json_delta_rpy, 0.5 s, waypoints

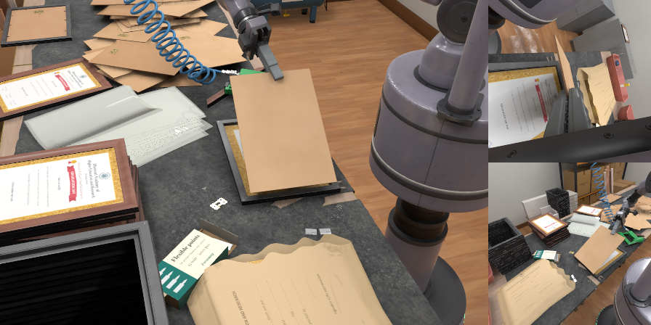R 403 142 191, -75 46 -48, -32 39 86, 2. Camera -76 1165 802, 38 -69 -62, -87 -50 2

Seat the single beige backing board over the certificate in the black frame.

{"arm": {"position": {"x": 22.8, "y": -20.4, "z": -13.2}, "rotation": {"roll": -0.5, "pitch": -0.3, "yaw": 2.3}, "grip": 0.00}}
